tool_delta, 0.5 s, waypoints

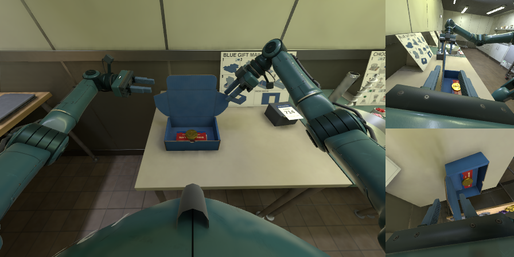R 151 320 511, -59 81 3, -8 -2 -100, 46. L -168 269 496, 100 9 -2, -3 11 -99, 44. Base. Head 0 46. Camera 514, 0 72 70, 100 0 0

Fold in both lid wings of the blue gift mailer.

R500500521501500500460 L507480571505511486460 B500500500
